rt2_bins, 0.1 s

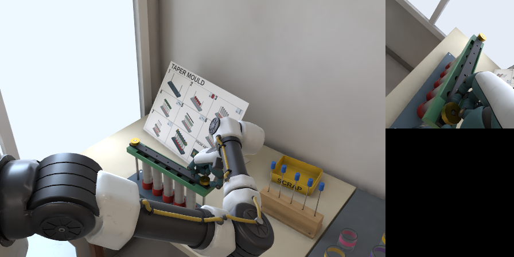R 430 -453 948, 0 0 -100, 66 76 0, 18, tips 17 24 106, 17 70 108, 7 44 73, -10 40 64, -22 40 56. Base. Camera -426 -314 1729, 82 -10 -56, -11 -99 1

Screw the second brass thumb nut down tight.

0 128 129 128 128 128 151 228 128 129 128 128 128 128 128 128 128 128 128 129 128 128 129 128 128 128
